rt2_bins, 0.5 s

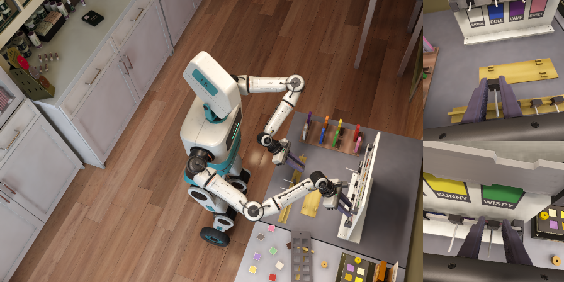R 719 -138 182, 61 0 -80, -1 -100 -1, 33. L 463 46 128, 73 -1 -68, -2 -100 -1, 21. Base. Camera 590 -928 1897, -29 47 -83, 93 35 -13

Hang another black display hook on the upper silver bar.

0 102 129 133 128 128 128 188 188 118 195 128 128 128 225 128 128 128
